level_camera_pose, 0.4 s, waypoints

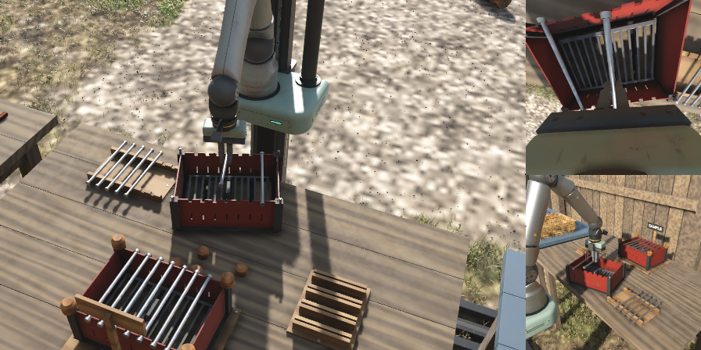R -68 1022 1156, 2 100 -1, -100 2 8, 8. Base. Camera 1189, 2 68 73, 100 -3 0
R483755539502600499400502508008 B500500500

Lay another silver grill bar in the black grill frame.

R499758534500600500400500500000
